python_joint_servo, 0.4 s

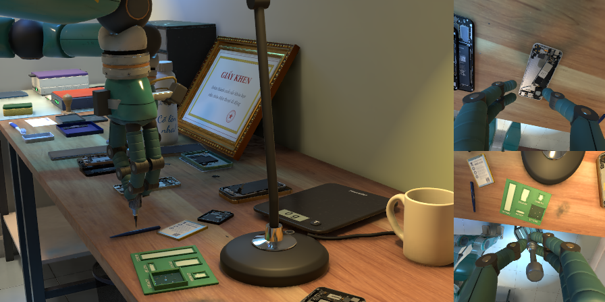R joints 93 115 -74 107 108 -79 94, 409 -487 145, 0 3 -100, 18 -98 -3, 4, tips 0 -11 145, 12 10 146, -12 11 146. L joints 109 22 -69 58 -91 93 -18, 562 -45 69, -12 -3 -99, 24 -97 0, 41, tips 0 30 145, 12 -28 146, -12 -29 146. Torso joints 384. Base. Camera 172 -1256 391, 43 87 -25, 90 -45 -2
right.servo_j([1.627, 2.004, -1.291, 1.872, 1.877, -1.370, 1.646])
right.gripper.move(0.004)
right.move_thumb(0.000, -0.011, 0.145)
right.move_index(0.012, 0.010, 0.146)
right.move_middle(-0.012, 0.011, 0.146)
left.servo_j([1.910, 0.387, -1.201, 1.008, -1.596, 1.619, -0.307])
left.gripper.move(0.041)
left.move_thumb(0.000, 0.030, 0.145)
left.move_index(0.012, -0.028, 0.146)
left.move_middle(-0.012, -0.029, 0.146)
torso.move(0.384)
base.move(0.000, 0.000, 0.000)

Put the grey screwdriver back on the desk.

right.servo_j([1.636, 1.930, -1.239, 1.944, 1.970, -1.367, 1.798])
right.gripper.move(0.000)
right.move_thumb(0.000, 0.010, 0.134)
right.move_index(0.012, -0.005, 0.139)
right.move_middle(-0.012, -0.007, 0.138)
left.servo_j([1.879, 0.461, -1.130, 1.047, -1.497, 1.651, -0.070])
left.gripper.move(0.039)
left.move_thumb(0.000, 0.029, 0.146)
left.move_index(0.012, -0.028, 0.147)
left.move_middle(-0.012, -0.028, 0.147)
